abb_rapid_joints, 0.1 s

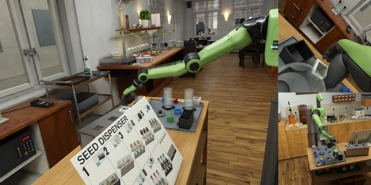R joints 51 31 29 -51 17, 629 -559 69, -10 -12 -99, 77 -64 0, 63, tips 15 7 124, 24 86 125, 6 86 125, -10 40 66. Torso joints 815. Base. Camera 1000 559 519, -34 -89 -30, -92 38 -8
MoveAbsJ [50.9,31.1,29.2,-51.2,17.4], vmax, fine, tool0;
g_MoveTo 63.4;
Set_thumb [15.4,7.4,124.5];
Set_index [23.9,85.8,125.3];
Set_middle [6.3,85.8,125.3];
Set_ring [-9.8,39.8,66.0];
Set_torso [815.1];
Set_base [0.0,0.0,0.0];

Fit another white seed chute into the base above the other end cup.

MoveAbsJ [52.1,30.9,25.3,-48.1,16.8], vmax, fine, tool0;
g_MoveTo 63.6;
Set_thumb [15.4,7.1,124.5];
Set_index [23.9,86.0,125.3];
Set_middle [6.3,86.0,125.3];
Set_ring [-9.7,39.8,66.1];
